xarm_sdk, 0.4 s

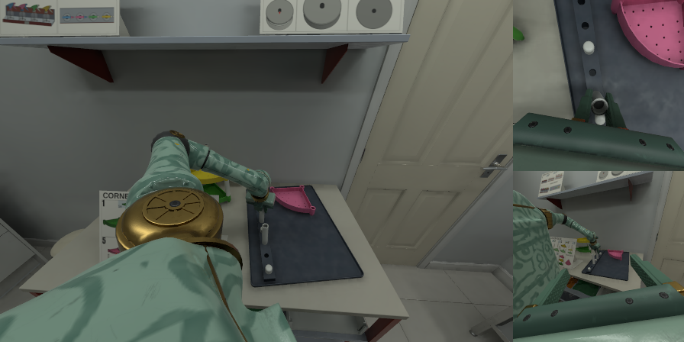R 344 -162 383, 1 100 -7, 99 0 17, 110. L 326 574 94, 22 27 -94, 76 -65 -1, 23. Base. Head 66 32. Camera 75 82 637, 35 77 -53, 91 -41 0
right.set_servo_cartesian([343.7, -161.8, 382.9, 112.9, -79.6, 156.7])
right.set_gripper_position(850)
left.set_servo_cartesian([325.6, 574.3, 93.5, -179.4, -20.2, 48.9])
left.set_gripper_position(174)
base.move(0.0, 0.0, 0.0)
head.move(65.7, 32.0)

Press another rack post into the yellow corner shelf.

right.set_servo_cartesian([343.6, -161.7, 382.9, 112.8, -79.6, 156.8])
left.set_servo_cartesian([325.4, 575.3, 109.3, -179.3, -20.5, 48.9])
left.set_gripper_position(0)
base.move(0.1, 0.0, 0.0)
head.move(65.5, 32.0)
